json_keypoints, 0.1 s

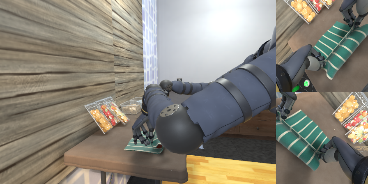R 563 -155 44, -26 -4 -97, 90 34 -26, 0, tips 15 40 124, 21 49 125, 7 49 127, -12 47 122, -27 88 110. L 528 37 46, -27 -9 -96, -95 18 25, 0, tips 16 -40 125, 22 -50 125, 3 -45 125, -12 -46 122, -28 -88 110. Camera 256 674 337, 45 -89 -12, -90 -44 -3
{"right": {"points": [593.3, -149.7, 160.3, 553.5, -158.2, 47.0, 571.6, -151.4, 41.9], "thumb": [15.2, 40.4, 124.5], "index": [21.0, 49.2, 125.3], "middle": [6.7, 49.0, 127.1], "ring": [-12.1, 47.0, 121.9], "little": [-27.4, 88.1, 109.6]}, "left": {"points": [561.1, 48.2, 161.2, 519.0, 39.0, 48.7, 538.0, 35.4, 43.7], "thumb": [15.7, -39.7, 124.6], "index": [22.0, -49.5, 125.4], "middle": [2.8, -45.1, 124.6], "ring": [-12.4, -46.4, 121.7], "little": [-27.9, -88.0, 109.6]}}

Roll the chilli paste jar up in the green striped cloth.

{"right": {"points": [595.1, -151.3, 157.1, 555.0, -159.8, 43.9, 573.6, -152.9, 38.6], "thumb": [19.2, 70.4, 110.5], "index": [19.0, 33.2, 118.3], "middle": [4.7, 39.0, 121.1], "ring": [-13.1, 47.9, 121.9], "little": [-27.4, 88.9, 109.6]}, "left": {"points": [563.0, 50.2, 158.1, 520.9, 41.7, 45.6, 539.9, 38.1, 40.5], "thumb": [18.7, -70.7, 110.7], "index": [19.0, -31.5, 117.4], "middle": [4.7, -40.2, 121.6], "ring": [-12.4, -48.4, 121.7], "little": [-27.8, -88.9, 109.7]}}
